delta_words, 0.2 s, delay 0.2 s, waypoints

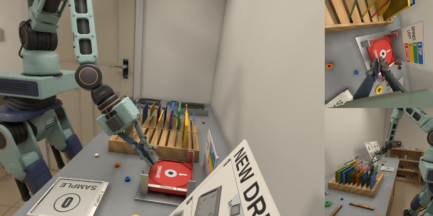R -13 307 497, 63 77 -8, 77 -63 -10, 5. Base. Camera 1178, 2 29 96, 100 -7 0

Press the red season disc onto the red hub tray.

R right 24 up 4 near 2 tipright 1 close 5 B500500500
